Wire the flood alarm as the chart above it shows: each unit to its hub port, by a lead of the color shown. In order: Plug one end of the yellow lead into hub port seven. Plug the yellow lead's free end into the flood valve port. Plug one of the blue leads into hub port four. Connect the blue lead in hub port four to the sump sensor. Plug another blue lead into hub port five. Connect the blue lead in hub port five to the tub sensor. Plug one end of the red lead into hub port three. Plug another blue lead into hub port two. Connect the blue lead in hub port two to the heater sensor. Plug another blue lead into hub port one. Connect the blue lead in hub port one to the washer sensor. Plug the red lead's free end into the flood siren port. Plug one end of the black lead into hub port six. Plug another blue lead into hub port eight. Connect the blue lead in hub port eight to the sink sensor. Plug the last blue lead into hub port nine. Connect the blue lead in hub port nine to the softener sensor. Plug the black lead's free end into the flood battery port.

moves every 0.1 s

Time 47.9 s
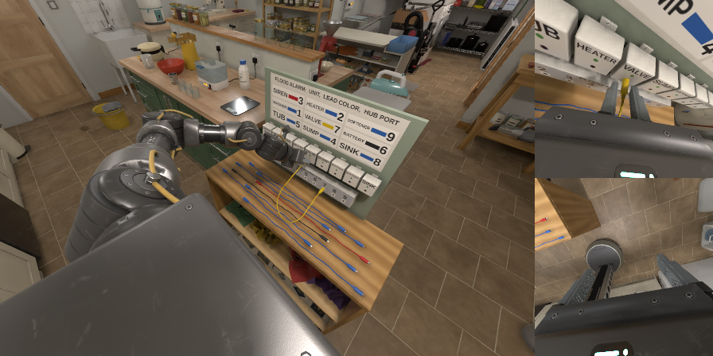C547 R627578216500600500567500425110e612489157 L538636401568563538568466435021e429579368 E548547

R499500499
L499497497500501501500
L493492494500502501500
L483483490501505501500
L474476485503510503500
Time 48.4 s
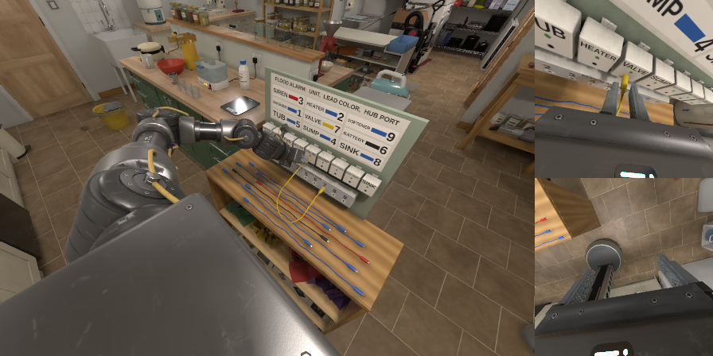C547 R626578216500600500567500425110e612489157 L535633399568563537567467434019e425576367 E548547

L476478480506515504500
R499499499 L488489478507518504500
L505506476506520504500
L519520476506520504500
L529529474506520503488
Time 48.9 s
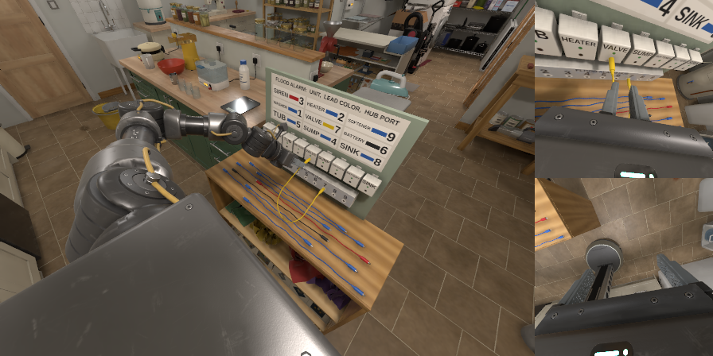C547 R627577216500600500567500425110e612489157 L532630388573565523546479414019e421571366 E548547

L531533474507520502500
L531533473506520502500
L530533472506521501500
L531532472506521500500e532522502
L531533472505521500500
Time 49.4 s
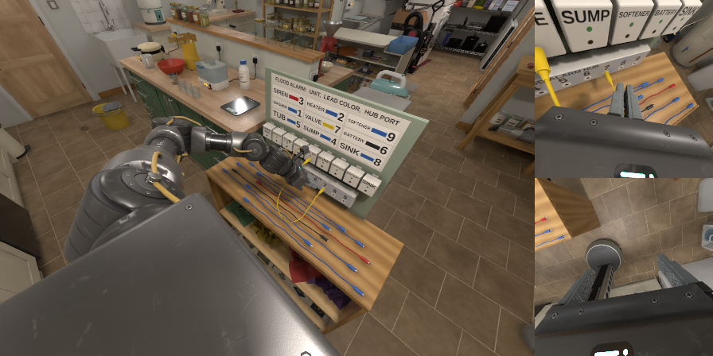C547 R627577216500600500567500425110e612489157 L548647375576565503513489401004e435584368 E548547

L532532473505520500500
L531534473504520500500
L531533473504521499500
L530533473503521499500
L530534474503521499500
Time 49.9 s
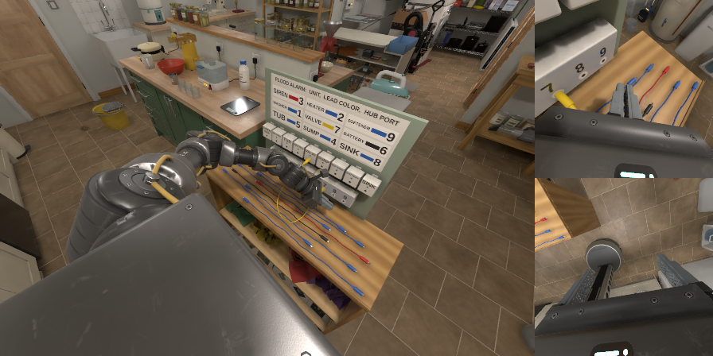C547 R626578216500600500567500425110e612489157 L563663361574565481478497403004e454595367 E548547

L529537476503520499500
L525535481502518499500
L519528487501515499500
L511518493501509499524
hold
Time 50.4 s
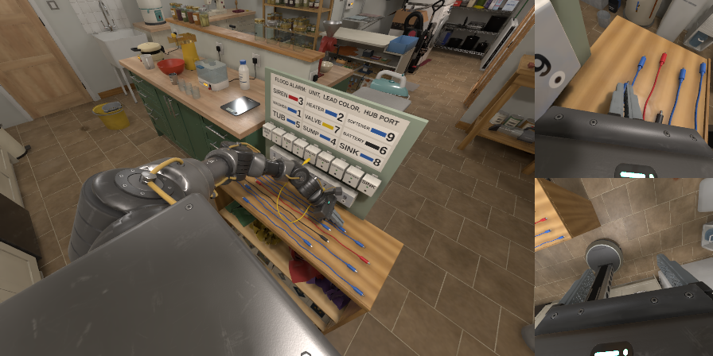C547 R626578216500600500567500425110e612489157 L574678353567564463452500413004e475600362 E548547

L500502499500501500500
hold
hold
hold
hold
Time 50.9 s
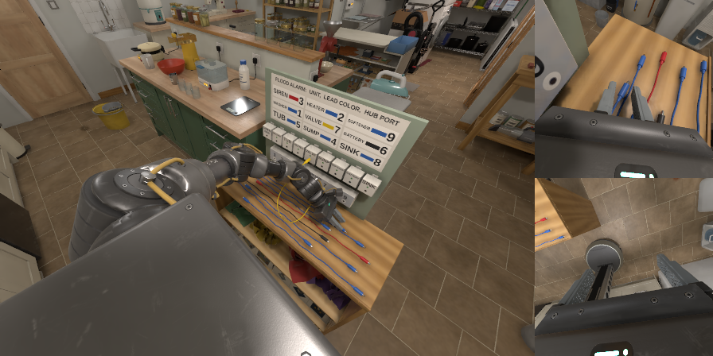C547 R626578216500600500567500425110e612489157 L574679353567564462451500413028e476601362 E548547

hold
hold
L501502499500500500495
L503505498
L504507496
L504507496
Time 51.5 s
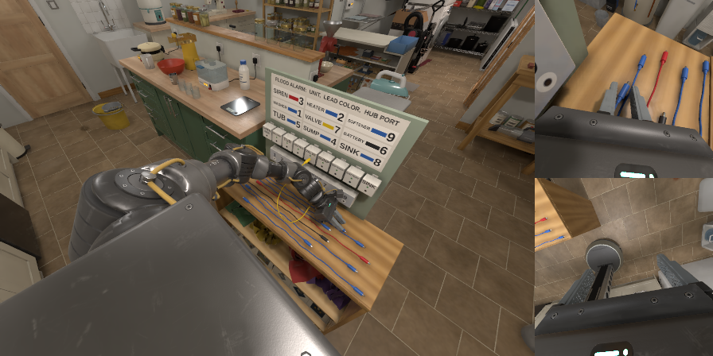C547 R626578216500600500567500425110e612489157 L575680352567564462451500413023e478602361 E548547

L503506498
L503503501
L503501503
L503500503
L502502502
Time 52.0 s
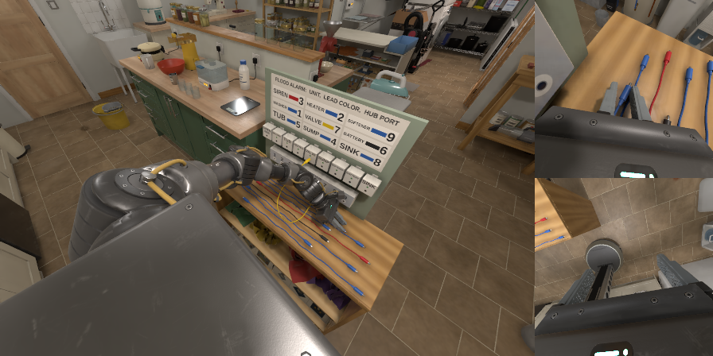C547 R626578216500600500567500425110e612489157 L577682352567564462451500413023e480602360 E548547

L501504501
L500504500
L499503500
hold
hold
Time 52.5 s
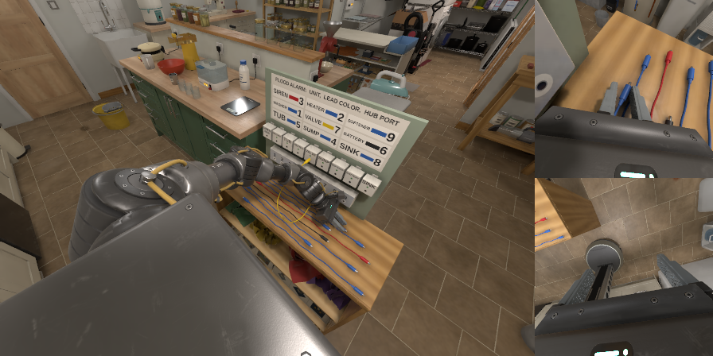C547 R627578216500600500567500425110e612489157 L577683353567564462451500413023e481603359 E548547

L500503500500500501477
hold
hold
L500503501501499500500
hold
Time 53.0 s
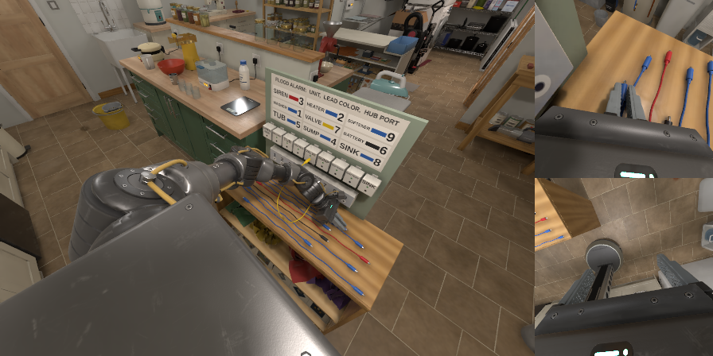C547 R626578216500600500567500425110e612489157 L577683353567564462451499413011e481603359 E548547

hold
hold
hold
L497494502500499501500
L493484503499498502500
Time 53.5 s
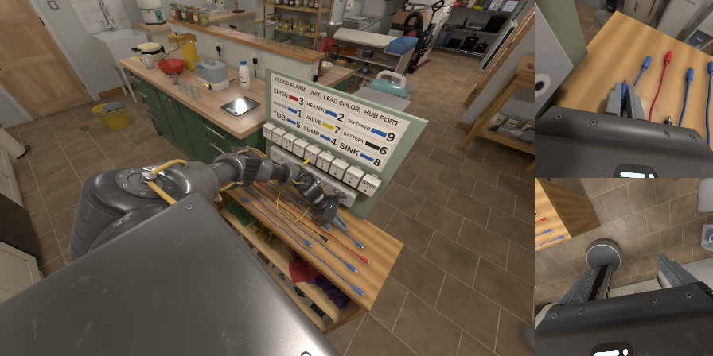C547 R626578216500600500567500425110e612489157 L577682353567564462451499413011e480603360 E548547

L487471504495494503500
L480462502490489504500
L474458503487486505500
L469457503486485505500
L467460506486485504500
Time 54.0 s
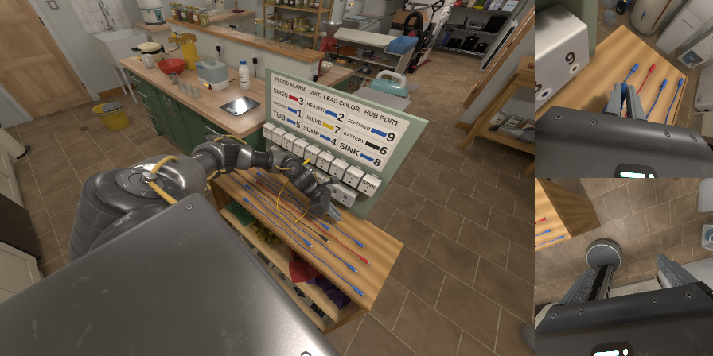C547 R626578216500600500567500425110e612489157 L567665354569563465469483407011e462596366 E548547

L464462507486485503500
L462464509487485502500
L459464511487484502500
L457469513487484501500
L454473517487483500500
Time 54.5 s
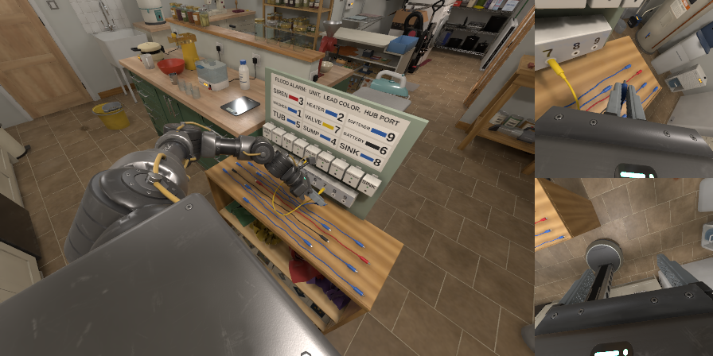C547 R626578216500600500567500425110e612489157 L547647359575559471496461408011e436586367 E548547

L453479522487483499500
L453485528488483499500
L454493534489482498500
L458500540490482497500
L463507545491482497500
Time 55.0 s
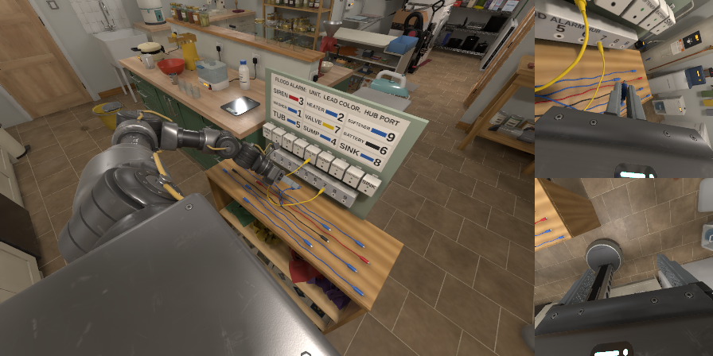C547 R626578216500600500567500425110e612489157 L525641373583553484521443420011e414575362 E548547

L466514549492481497500
L468523548493481497500
L472531544494481497500
L489535537495480497500
L508536530496479497500e516533498
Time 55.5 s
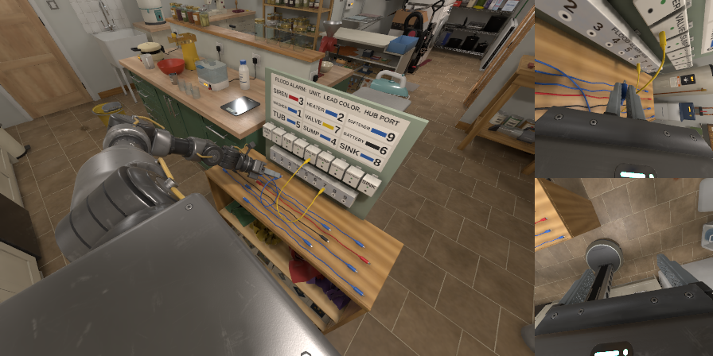C547 R626578216500600500567500425110e612489157 L511652396588548505540433438011e411578359 E548547

L529533522497480497500
L541528518498483498500
L539518515499489499500
L527508514500494500500
L514502509
